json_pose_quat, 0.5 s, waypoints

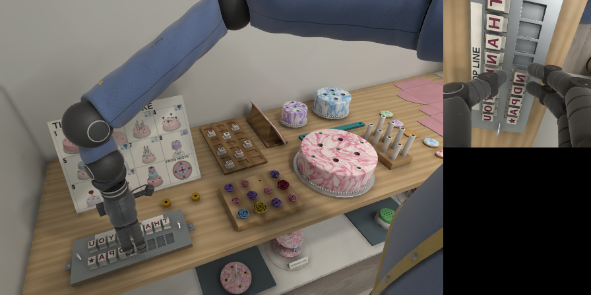R 697 77 917, 0 3 -100, -87 49 1, 27, tips 0 -25 177, 15 24 178, -15 24 178. Camera 243 271 1563, 46 -62 -64, -82 -57 -3
{"arm": {"position": [0.697, 0.077, 0.917], "rotation": [0.006, -0.507, 0.862, 0.012], "gripper": 0.027, "thumb": [0.000, -0.025, 0.177], "index": [0.015, 0.024, 0.178], "middle": [-0.015, 0.024, 0.178]}}

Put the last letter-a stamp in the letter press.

{"arm": {"position": [0.686, -0.102, 0.936], "rotation": [0.001, -0.702, 0.712, 0.008], "gripper": 0.026, "index": [0.015, 0.023, 0.178]}}
